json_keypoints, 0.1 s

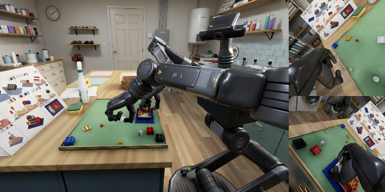R 417 31 77, 4 1 -100, 95 30 4, 11, tips 17 28 106, 17 66 107, 6 43 70, -10 40 61, -22 40 54. L 548 185 115, 4 -1 -100, -97 24 -4, 12, tips 17 -28 107, 17 -66 108, 6 -44 74, -10 -40 66, -21 -39 60. Base. Camera 513 646 392, -11 -93 -35, -99 11 1
{"right": {"points": [412.5, 29.0, 196.9, 402.2, 26.0, 76.4, 431.9, 35.3, 77.6], "thumb": [17.3, 28.2, 106.1], "index": [17.4, 65.5, 107.4], "middle": [6.3, 43.0, 70.3], "ring": [-10.1, 40.0, 61.0], "little": [-22.1, 39.7, 54.4]}, "left": {"points": [543.0, 186.3, 234.6, 532.3, 188.7, 114.0, 563.2, 181.0, 115.3], "thumb": [17.3, -28.0, 106.6], "index": [17.4, -65.9, 107.6], "middle": [6.4, -43.7, 73.7], "ring": [-9.8, -40.0, 66.0], "little": [-21.1, -39.0, 59.7]}, "base": [0.0, 0.0, 0.000]}

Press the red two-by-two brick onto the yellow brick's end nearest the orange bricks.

{"right": {"points": [416.3, 72.6, 193.8, 406.2, 70.5, 73.3, 437.1, 74.5, 74.6], "thumb": [17.3, 27.5, 105.7], "index": [17.4, 64.9, 107.6], "middle": [6.3, 43.6, 73.9], "ring": [-10.1, 40.0, 63.0], "little": [-21.3, 39.6, 58.3]}, "left": {"points": [543.0, 186.8, 234.0, 532.5, 189.0, 113.5, 563.2, 181.3, 114.8], "thumb": [17.2, -28.1, 106.7], "index": [16.9, -65.7, 107.5], "middle": [6.4, -43.3, 73.8], "ring": [-9.9, -40.0, 65.5], "little": [-21.7, -39.2, 59.1]}, "base": [0.0, -0.2, 0.000]}
